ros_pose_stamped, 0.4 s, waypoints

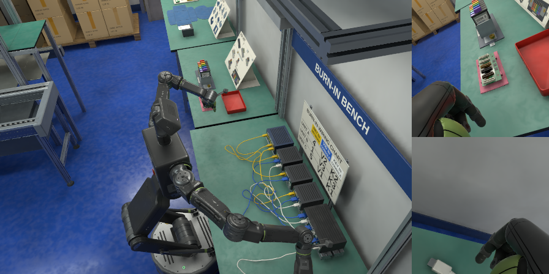R 393 -723 58, 8 -5 -99, -51 -86 0, 11, tips 16 28 125, 15 65 126, 6 44 74, -10 40 66, -21 39 60. L 427 404 171, 17 1 -99, 1 -100 0, 9, tips 15 -30 124, 15 -64 125, 6 -43 74, -10 -41 66, -21 -39 60. Base. Camera -103 -1103 1498, 21 68 -70, 93 -37 -8
right_pose: {position: {x: 0.3932, y: -0.7232, z: 0.0583}, orientation: {x: 0.964, y: -0.262, z: 0.048, w: 0.015}}
right_gripper: {position: 0.0114}
right_thumb: {thumb_x: 0.0156, thumb_y: 0.0281, thumb_z: 0.1246}
right_index: {index_x: 0.0150, index_y: 0.0653, index_z: 0.1256}
right_middle: {middle_x: 0.0065, middle_y: 0.0437, middle_z: 0.0738}
right_ring: {ring_x: -0.0099, ring_y: 0.0404, ring_z: 0.0658}
right_little: {little_x: -0.0215, little_y: 0.0393, little_z: 0.0596}
left_pose: {position: {x: 0.4274, y: 0.4037, z: 0.1710}, orientation: {x: -0.996, y: -0.003, z: -0.084, w: 0.003}}
left_gripper: {position: 0.0090}
left_thumb: {thumb_x: 0.0150, thumb_y: -0.0298, thumb_z: 0.1244}
left_index: {index_x: 0.0154, index_y: -0.0644, index_z: 0.1253}
left_middle: {middle_x: 0.0058, middle_y: -0.0431, middle_z: 0.0737}
left_ring: {ring_x: -0.0103, ring_y: -0.0407, ring_z: 0.0664}
left_little: {little_x: -0.0210, little_y: -0.0391, little_z: 0.0598}
base: {forward: 0.0000, left: 0.0000, turn_left: 0.000}

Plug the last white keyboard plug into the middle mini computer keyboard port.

right_pose: {position: {x: 0.3952, y: -0.7243, z: 0.0567}, orientation: {x: 0.964, y: -0.262, z: 0.048, w: 0.016}}
right_gripper: {position: 0.0155}
right_thumb: {thumb_x: 0.0146, thumb_y: 0.0251, thumb_z: 0.1246}
right_index: {index_x: 0.0150, index_y: 0.0683, index_z: 0.1256}
right_middle: {middle_x: 0.0064, middle_y: 0.0438, middle_z: 0.0740}
right_ring: {ring_x: -0.0100, ring_y: 0.0403, ring_z: 0.0657}
right_little: {little_x: -0.0208, little_y: 0.0394, little_z: 0.0592}
left_pose: {position: {x: 0.4271, y: 0.4039, z: 0.1711}, orientation: {x: -0.996, y: -0.003, z: -0.085, w: 0.002}}
left_gripper: {position: 0.0085}
left_thumb: {thumb_x: 0.0148, thumb_y: -0.0296, thumb_z: 0.1245}
left_index: {index_x: 0.0151, index_y: -0.0642, index_z: 0.1252}
left_middle: {middle_x: 0.0057, middle_y: -0.0432, middle_z: 0.0738}
left_little: {little_x: -0.0207, little_y: -0.0391, little_z: 0.0600}
base: {forward: 0.0001, left: 0.0000, turn_left: 0.000}
